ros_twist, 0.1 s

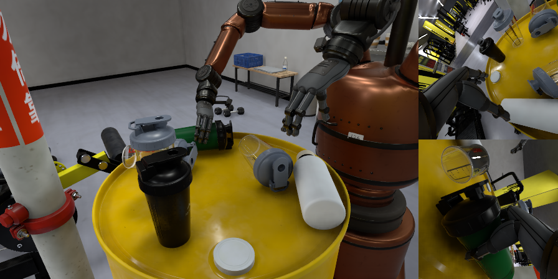R 604 -169 905, 36 14 -92, 37 89 27, 75, tips 15 -12 102, 17 77 106, 2 75 106, -11 76 102. L 552 181 1058, 0 0 -100, -100 0 0, 81, tips 13 10 103, 18 -89 104, 3 -89 105, -11 -90 102. Camera 924 511 1251, -40 -81 -43, -88 47 -6

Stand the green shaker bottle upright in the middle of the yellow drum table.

right_twist: {linear: {x: 0.006, y: 0.004, z: 0.112}, angular: {x: 0.00, y: 0.00, z: 0.00}}
right_gripper: {position: 0.061}
right_thumb: {thumb_x: -0.007, thumb_y: -0.010, thumb_z: -0.003}
right_index: {index_x: 0.000, index_y: 0.000, index_z: 0.000}
right_middle: {middle_x: 0.000, middle_y: 0.000, middle_z: 0.000}
right_ring: {ring_x: 0.000, ring_y: -0.009, ring_z: 0.000}
left_twist: {linear: {x: 0.000, y: 0.000, z: 0.000}, angular: {x: 0.00, y: 0.00, z: 0.00}}
left_gripper: {position: 0.081}
left_thumb: {thumb_x: 0.000, thumb_y: 0.000, thumb_z: 0.000}
left_index: {index_x: 0.000, index_y: 0.000, index_z: 0.000}
left_middle: {middle_x: 0.000, middle_y: 0.000, middle_z: 0.000}
left_ring: {ring_x: 0.000, ring_y: 0.000, ring_z: 0.000}
